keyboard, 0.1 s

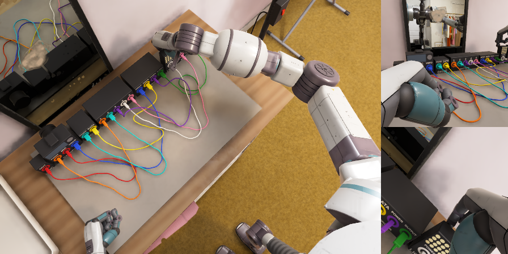R -91 967 632, 8 98 16, -80 -3 60, 32, tips 21 21 153, 22 92 154, 9 55 92. L -263 1014 0, 32 79 52, 60 26 -76, 0, tips 47 -78 126, 30 -53 81, 7 -50 80. Base. Camera 1095, 0 95 31, 100 0 0

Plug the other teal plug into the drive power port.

R> x16 index 0 1 2
